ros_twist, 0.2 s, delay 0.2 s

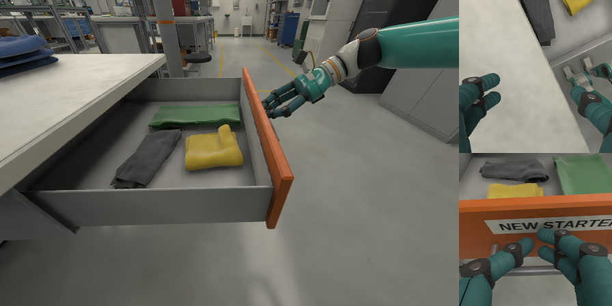R 574 -97 723, -3 81 -59, 100 4 0, 4, tips 0 -11 145, 12 10 146, -12 10 147. L 364 267 981, 9 0 -100, -47 -88 -4, 79, tips 0 49 145, 12 -47 146, -12 -48 147. Base. Head 0 40. Camera 180 0 917, 77 0 -64, 0 -100 0

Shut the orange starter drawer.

right_twist: {linear: {x: -0.007, y: 0.104, z: 0.000}, angular: {x: 0.00, y: 0.00, z: 0.00}}
right_gripper: {position: 0.004}
right_thumb: {thumb_x: 0.000, thumb_y: 0.000, thumb_z: 0.000}
right_index: {index_x: 0.000, index_y: 0.000, index_z: 0.000}
right_middle: {middle_x: 0.000, middle_y: 0.000, middle_z: 0.000}
left_twist: {linear: {x: 0.000, y: 0.000, z: 0.000}, angular: {x: 0.00, y: 0.00, z: 0.00}}
left_gripper: {position: 0.080}
left_thumb: {thumb_x: 0.000, thumb_y: 0.000, thumb_z: 0.000}
left_index: {index_x: 0.000, index_y: 0.000, index_z: 0.000}
left_middle: {middle_x: 0.000, middle_y: 0.000, middle_z: 0.000}
cmd_vel: {linear: {x: 0.000, y: 0.000}, angular: {z: 0.00}}
head: {pan: 0.00, tilt: 0.00}
